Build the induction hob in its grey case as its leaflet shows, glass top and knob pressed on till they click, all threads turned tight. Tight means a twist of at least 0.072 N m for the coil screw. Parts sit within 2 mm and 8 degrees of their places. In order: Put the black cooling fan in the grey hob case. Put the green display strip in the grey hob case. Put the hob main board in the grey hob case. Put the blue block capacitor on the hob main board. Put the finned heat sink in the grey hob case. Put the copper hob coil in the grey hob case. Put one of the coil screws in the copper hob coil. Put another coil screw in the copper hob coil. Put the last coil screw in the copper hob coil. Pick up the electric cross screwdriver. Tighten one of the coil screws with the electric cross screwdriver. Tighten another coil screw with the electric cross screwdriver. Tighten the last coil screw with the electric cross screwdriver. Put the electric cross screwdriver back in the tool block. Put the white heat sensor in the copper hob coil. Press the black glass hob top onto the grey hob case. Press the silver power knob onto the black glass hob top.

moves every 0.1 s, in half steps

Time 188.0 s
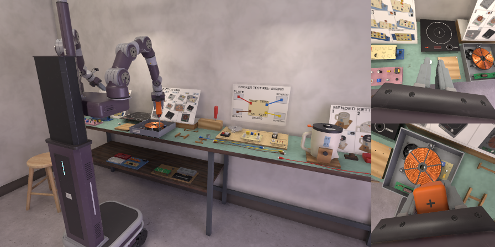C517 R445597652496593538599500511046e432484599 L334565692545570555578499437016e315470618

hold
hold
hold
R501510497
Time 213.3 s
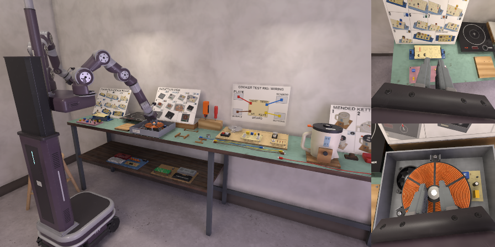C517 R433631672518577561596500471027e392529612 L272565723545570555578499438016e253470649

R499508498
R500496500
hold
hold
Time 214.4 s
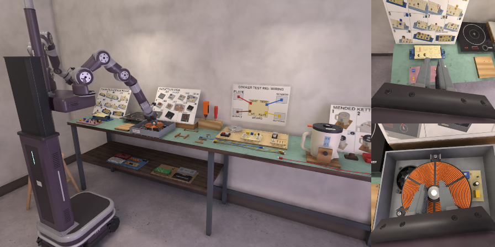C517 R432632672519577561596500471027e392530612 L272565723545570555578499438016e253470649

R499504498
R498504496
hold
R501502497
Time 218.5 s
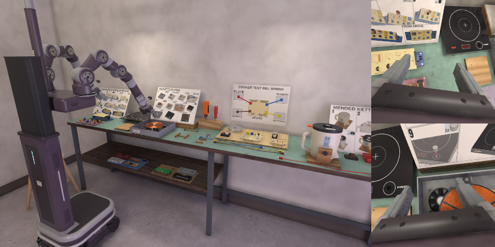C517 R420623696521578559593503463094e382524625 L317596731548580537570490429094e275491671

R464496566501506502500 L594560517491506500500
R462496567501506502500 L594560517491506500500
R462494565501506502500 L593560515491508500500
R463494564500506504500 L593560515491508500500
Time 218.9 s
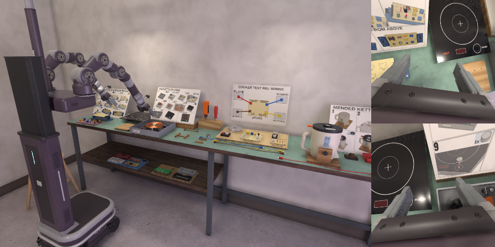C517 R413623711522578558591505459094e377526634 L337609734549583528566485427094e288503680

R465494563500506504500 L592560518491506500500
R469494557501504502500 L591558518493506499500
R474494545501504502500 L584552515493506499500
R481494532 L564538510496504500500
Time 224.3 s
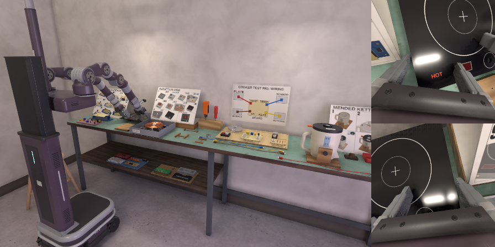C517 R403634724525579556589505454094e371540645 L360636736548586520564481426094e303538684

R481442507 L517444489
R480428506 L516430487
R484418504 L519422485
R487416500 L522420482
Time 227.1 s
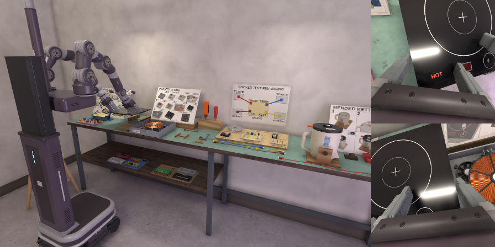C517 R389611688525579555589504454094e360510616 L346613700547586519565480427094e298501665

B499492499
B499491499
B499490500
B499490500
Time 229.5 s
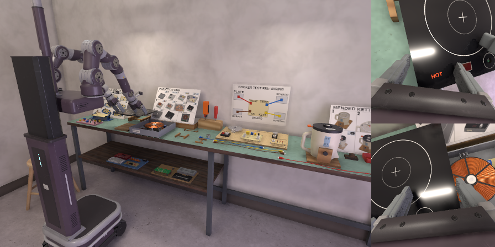C517 R405611678525579555588505453094e375510607 L362613690547586519565481426094e313501656

hold
hold
hold
R488494504504498503500 L529498483
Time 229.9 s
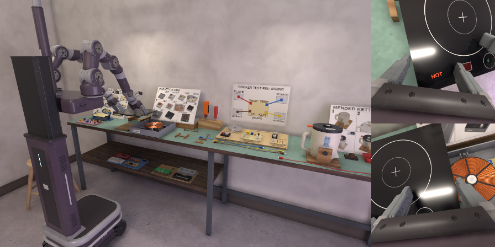C517 R405611678525579555588504453094e375510607 L361613691547586519565480426094e313501656

R495498498503498501500 L539502471
R493496499 L550506461
L558506454
R499498498500500500500 L499498498500500500500
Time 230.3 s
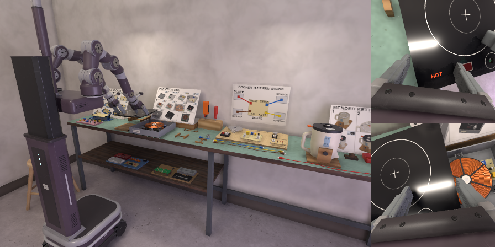C517 R408612676528579555588502453094e377510606 L364616686545587520568482429094e316503652

R492498502 L494492510
L491500505
hold
hold
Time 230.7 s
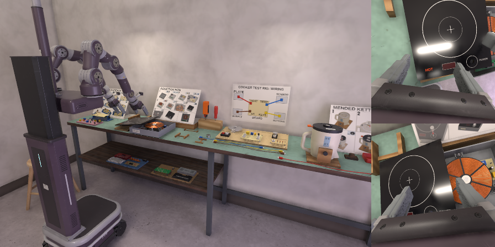C517 R408612676527579555588502453094e376510606 L363615687545587520567481428094e315503653

hold
hold
hold
L499498498
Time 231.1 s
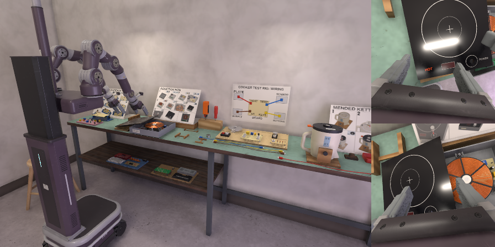C517 R408612676526579555588503453094e376510606 L363615687546587519566481428094e315503653

hold
R493498504 L493498504
R480500517499500498500 L479500515498500501500
R461500534496500497500 L459504530496502500500
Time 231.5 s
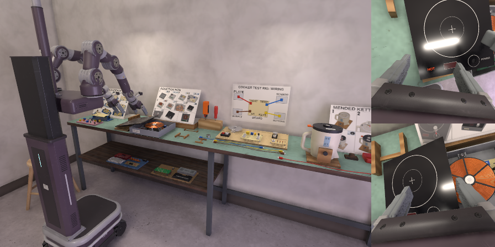C517 R405612679527579555588502453094e376510608 L361615689546587518566481428094e314502655

R442502553494500497500 L438506550495504498500
R428504565491498496500 L424508562493504499500
R421504570491498496500 L418508567492504497500
R420502571491500496500 L416506568490506498500
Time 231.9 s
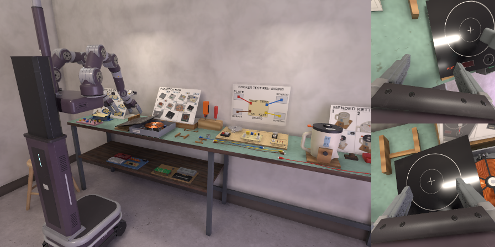C517 R391614692529582550589496454094e370507625 L346617703548587512563475427094e306503668

R420500573491500496500 L416506568491506500500
R422500572492498497500 L415508566494504501500
R423500574494498497500 L416508568493504499500
R425500573494500497500 L419506565493506499500
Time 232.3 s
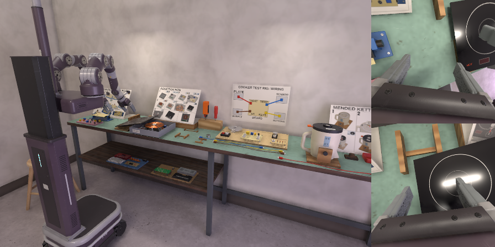C517 R374615708532584544589490455094e358509640 L328619718549587504560470426094e293507680

R426500570494500497500 L422506563494506501500
R435498561495498498500 L429506555494504501500
R451498545497498499500 L447504541494502501500
R470496529 L467500524
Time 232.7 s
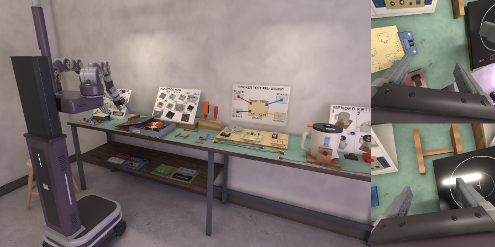C517 R362616719533585540589486456094e350519644 L315620729549587498558466426094e282515685

R489496513500500500500 L487498509
R499494503
hold
hold
R501498497
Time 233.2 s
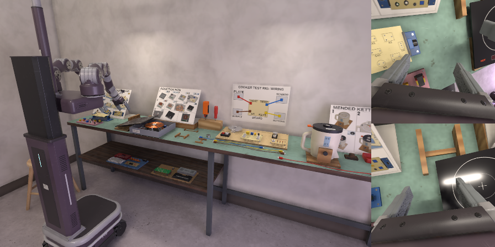C517 R361615720533585540589486456094e349521644 L314620730549587498558466426094e281517686

hold
R503498496 L505498497
hold
hold
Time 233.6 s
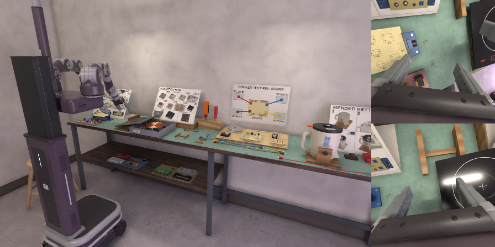C517 R361615720533585540589486456094e349521644 L315620730549587498558466426094e281517686

R503498496
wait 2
B499495500
B498484500
B496471500
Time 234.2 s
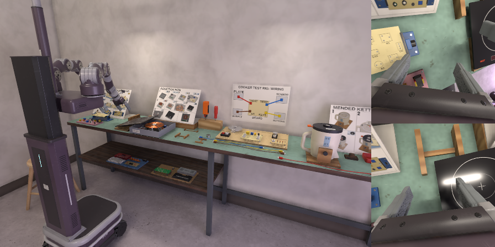C517 R363616719534585540588486456094e351521643 L316621729549587498558466426094e284517684

L508494494 B494458500
B492448500
B491441501
B490437501
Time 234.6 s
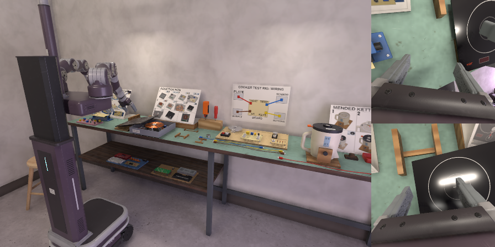C517 R381615707533585540589486456094e368521631 L334620716549587499558467426094e301516672

B490436500
B490438500
B492443500
L499498498 B493452501
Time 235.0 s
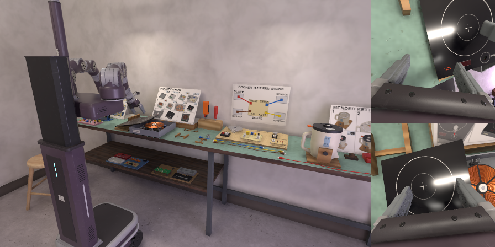C517 R401615691533585540589486456094e389521616 L355620701549587499558467426094e321517657

B494463500
B496475500
B498488500
hold
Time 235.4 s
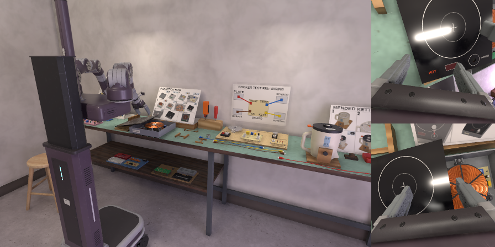C517 R411615684533585540589487456094e398521609 L365620694548587499558467426094e331517650

hold
hold
hold
hold
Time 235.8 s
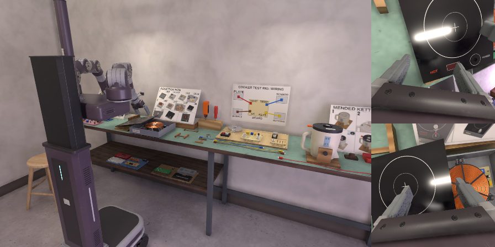C517 R410616685533585540589486456094e398521609 L364620695549587499558466426094e330517650

hold
hold
hold
L499514498
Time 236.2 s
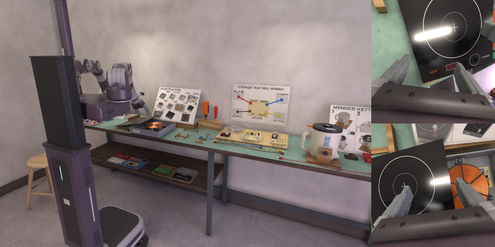C517 R410615685533585540589486456094e398521609 L364620694549587499558466426094e330517650

R500498496 L496528497
L496534497
R498498496 L496530497501500502500
R498498496 L498518496
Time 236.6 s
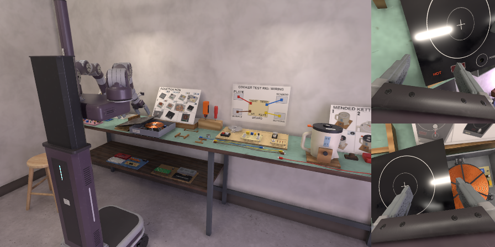C517 R410616685533585540589486456094e398521609 L363627695548587498558466426094e330523651

L499504498
hold
hold
R505512497499500498500 L509510495
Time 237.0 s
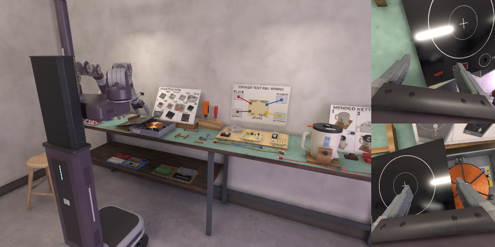C517 R410616685533585540589486456094e398521609 L363628695548588499558467426094e330524651

R508526498 L518522495502500499500
R509532495499498498500 L519528493
R507526496 L513524495502500499500
R506520495 L508522494
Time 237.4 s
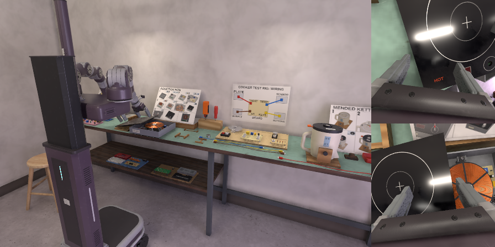C517 R411622685534585539589485457094e398527609 L366634694549587499558467425094e332528651

R506518495 L504518495
R504518495 L504518495
R504516495 L504516495
hold
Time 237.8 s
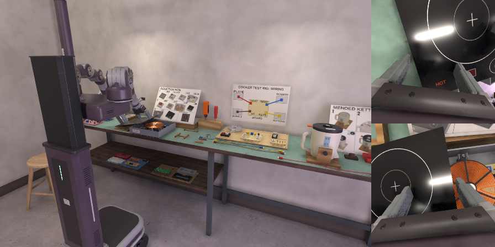C517 R412626684534585539589484457094e399531609 L367638693549587499558467425094e332533651

L501500497
R501498497
hold
hold
R498498496
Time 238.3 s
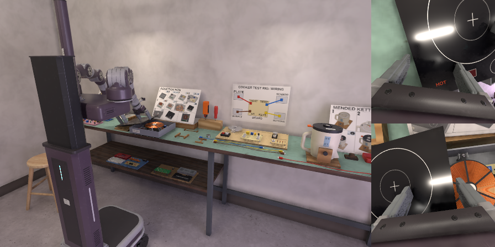C517 R412626684534585539589485457094e399531609 L367638693549587499558467425094e332533651

R491500500 L509498495
R484504504503500501500 L518498491
R483504502 L520496490
R479504504 L521496489
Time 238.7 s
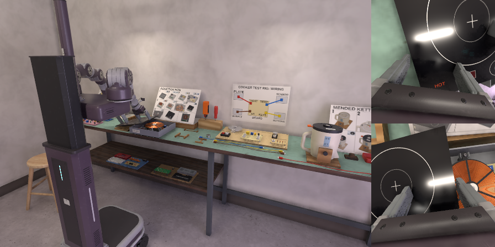C517 R411627685535585539588483456094e398533609 L368638693547588501560468426094e334532651

R481502503502500504500
R484500504 L519498488
R486500503 L517498489
hold
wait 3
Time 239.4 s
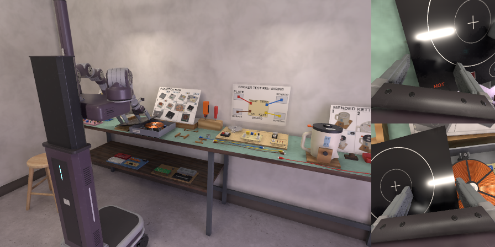C517 R411627685536585539588483456094e398533609 L368638694547588501561468427094e334532651

R487494500505500509500 L516484487502508499500
R489488497507500514500 L515470485505508504500
R492478497510498520500 L518452482507506510500
R493470495511498521500 L516444478508506512500
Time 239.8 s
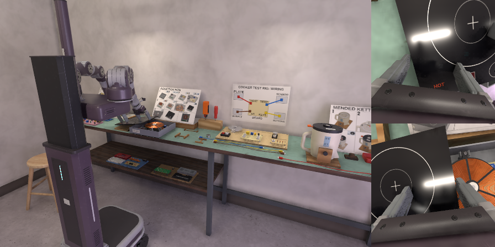C517 R412626684530586541589490456094e400528609 L368634693541591503563474427094e336524650

R495466491512498523500 L519438476507508514500
R500468487511498521500 L526442471507508514500
R512476476509498518500 L542458463505508509500
R525484465 L556478451501508502500
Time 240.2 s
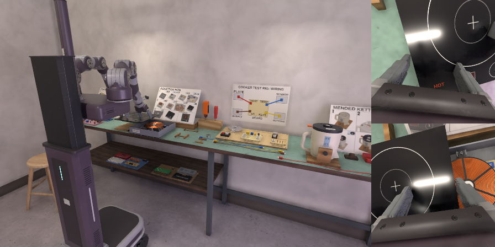C517 R415622680519587546590503456094e406518608 L370623689530595509566487426094e342510646

R532488457 L563492443
R532490457 L564494442
R531492459 L562496445
R526492464 L557496448
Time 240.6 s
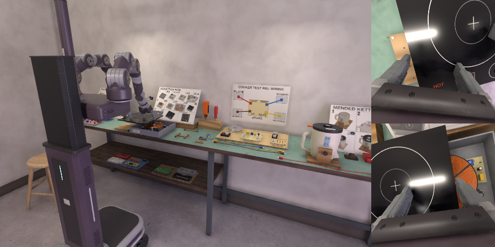C517 R425621670519587546590504456094e412515602 L380623680529595510566487426094e350507642

R518492473 L549496459
R507494483 L539498466
R496494493 L527498477
hold
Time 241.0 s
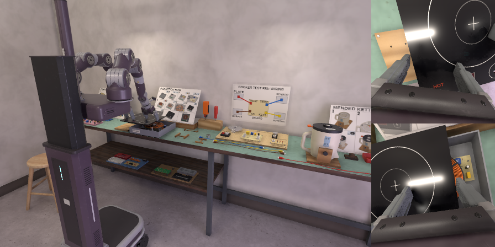C517 R430621665519587546590504456094e415514598 L385623674529595509566487426094e354506640

hold
hold
R500492500 L530494484
R516492492 L546494476
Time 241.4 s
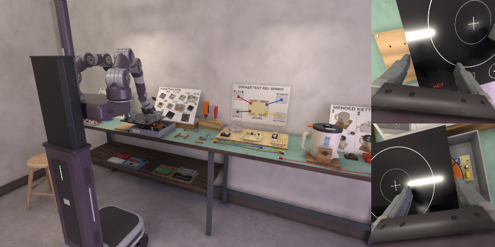C517 R431621664519587546590503456094e416514597 L386623674529595509566487426094e355506639

R532492483 L564494467
R543492478 L575496461
R550492474 L582496458497508495500
R550494474 L580496459
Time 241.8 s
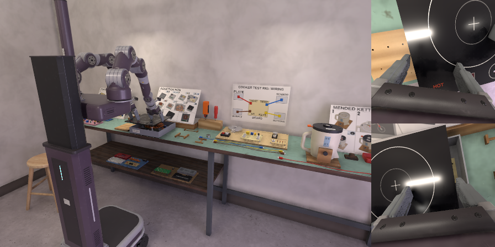C517 R442621659519587546590504456094e422514592 L397623668529595509567487427094e363506636

R536502482 L566504466
R518510491502498504500 L548512475
R499516498 L532518483
R488518504 L520518492
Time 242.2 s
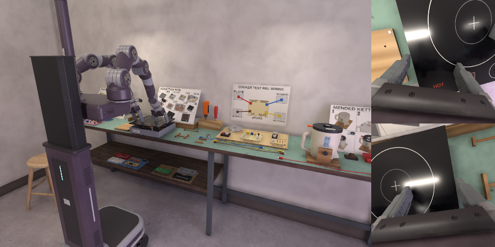C517 R450624655519587546590503456094e426517589 L405626664529595508567487427094e368509634

R482514505 L517516494
R482510505 L517508494
R483506506 L516504492
R482504505 L516504492
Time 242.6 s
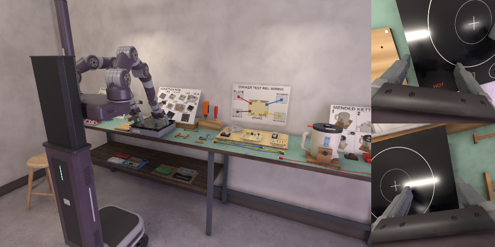C517 R450627655520587546590503456094e427521589 L405629664529595508566487426094e369512634

R483504506 L516506492
R483504506 L515504494
R483504506 L515504494
R483504506 L517504494
